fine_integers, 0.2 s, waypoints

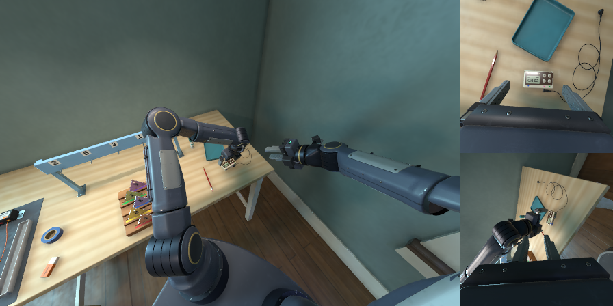R 497 74 265, 24 80 -54, 4 -57 -82, 31. L 538 283 83, 16 32 -93, 89 -45 0, 110. Camera 46 36 718, 61 30 -73, 44 -90 0
49725,7426,26470,-21582,1007,-2870,3063,53782,28314,8251,-24811,-15277,-4649,11000

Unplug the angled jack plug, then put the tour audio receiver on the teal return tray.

50067,8083,26713,-21839,326,-3642,3063,54204,27950,7366,-24523,-15676,-4449,11000
